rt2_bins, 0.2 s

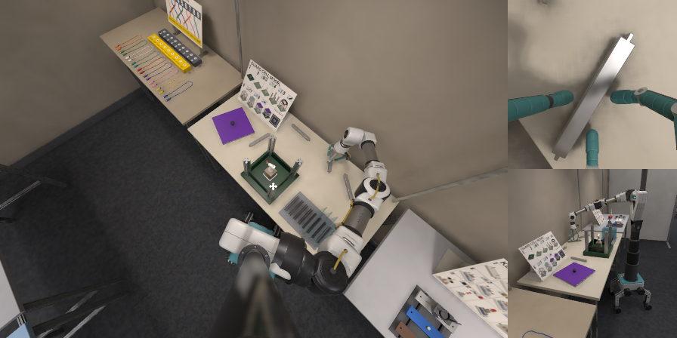R 697 -250 878, -1 0 -100, -17 99 0, 50, tips 0 -32 200, 26 15 200, -28 16 200. Base. Head 24 69. Camera 30 14 1994, 33 15 -93, 40 -92 -1

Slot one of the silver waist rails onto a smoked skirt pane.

0 128 128 122 128 128 128 196 128 131 128 124 126 128 131 127 128 128 128 128 128 128
